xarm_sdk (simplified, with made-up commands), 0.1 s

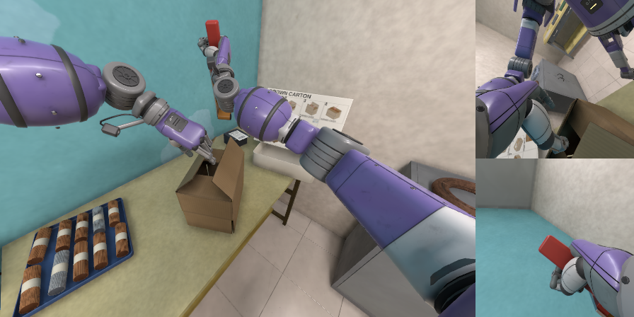R 720 -18 575, 70 65 29, 48 -73 49, 0, tips 12 47 118, 21 26 99, 6 35 74, -9 29 71. L 465 19 319, 32 -27 -91, 62 79 -2, 42, tips 16 -8 124, 15 -86 125, 6 -44 75, -10 -40 66. Base. Camera 104 -16 578, 78 -15 -60, -19 -98 0
right.set_servo_cartesian([719.8, -18.5, 575.4, 59.1, -55.5, 159.4])
right.set_gripper_position(0)
right.move_thumb(12.2, 47.0, 117.9)
right.move_index(20.8, 26.1, 98.6)
right.move_middle(6.0, 34.8, 74.4)
right.move_ring(-8.7, 28.8, 71.2)
left.set_servo_cartesian([464.6, 18.7, 318.7, -178.8, 24.9, 142.4])
left.set_gripper_position(373)
left.move_thumb(15.5, -7.6, 123.7)
left.move_index(15.3, -86.0, 125.1)
left.move_middle(5.9, -43.6, 74.6)
left.move_ring(-10.1, -40.0, 66.3)
base.move(0.0, 0.0, 0.0)

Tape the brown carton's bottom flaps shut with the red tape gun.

right.set_servo_cartesian([721.3, -19.0, 570.9, 59.6, -55.9, 159.0])
right.move_thumb(30.8, 66.1, 108.8)
right.move_index(20.1, 20.5, 90.9)
right.move_middle(6.4, 33.7, 69.3)
right.move_ring(-9.1, 29.0, 67.5)
left.set_servo_cartesian([463.8, 19.1, 315.4, -178.9, 24.9, 142.4])
left.set_gripper_position(374)
left.move_thumb(15.6, -7.6, 123.7)
left.move_index(15.3, -86.1, 125.1)
left.move_middle(5.9, -42.8, 74.1)
left.move_ring(-9.4, -40.0, 65.9)
base.move(0.1, 0.1, 0.0)
